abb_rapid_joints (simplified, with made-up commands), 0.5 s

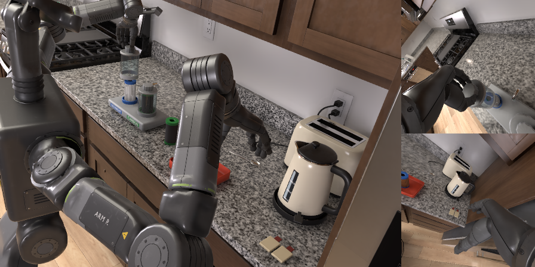R joints 121 77 -69 118 -85 104 -139, 340 -345 1271, 0 0 -100, 100 0 0, 96, tips 15 -12 123, 21 106 124, 4 106 125, -13 107 122, -28 104 102. L joints 129 65 -111 82 65 -105 82, 462 548 1201, -1 1 -100, -23 -97 0, 32, tips 15 -25 124, 21 -71 126, 4 -71 126, -13 -65 122, -28 -66 109. Torso joints 335. Base. Camera -100 -848 1702, 49 71 -51, 85 -51 11
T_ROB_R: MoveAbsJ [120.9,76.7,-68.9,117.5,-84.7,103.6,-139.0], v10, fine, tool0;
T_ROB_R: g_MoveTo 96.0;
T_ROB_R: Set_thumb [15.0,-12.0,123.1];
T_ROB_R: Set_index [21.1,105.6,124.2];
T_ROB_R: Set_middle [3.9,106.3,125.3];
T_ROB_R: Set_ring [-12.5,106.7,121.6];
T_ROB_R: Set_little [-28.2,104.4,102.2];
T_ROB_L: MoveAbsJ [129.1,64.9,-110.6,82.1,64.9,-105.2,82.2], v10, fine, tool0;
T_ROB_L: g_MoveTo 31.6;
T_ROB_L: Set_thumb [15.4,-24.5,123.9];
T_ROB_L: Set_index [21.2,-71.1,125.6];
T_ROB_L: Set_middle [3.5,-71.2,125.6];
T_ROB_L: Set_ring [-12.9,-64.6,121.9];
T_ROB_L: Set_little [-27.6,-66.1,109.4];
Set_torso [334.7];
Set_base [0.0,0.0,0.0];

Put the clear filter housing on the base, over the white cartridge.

T_ROB_L: MoveAbsJ [128.3,64.6,-110.4,83.1,65.2,-105.5,84.2], v20, fine, tool0;
T_ROB_L: g_MoveTo 16.7;
T_ROB_L: Set_thumb [19.2,-62.0,108.5];
T_ROB_L: Set_index [20.0,-46.9,118.0];
T_ROB_L: Set_middle [4.5,-57.6,120.7];
T_ROB_L: Set_little [-27.5,-66.3,109.4];
Set_base [0.1,0.0,0.0];
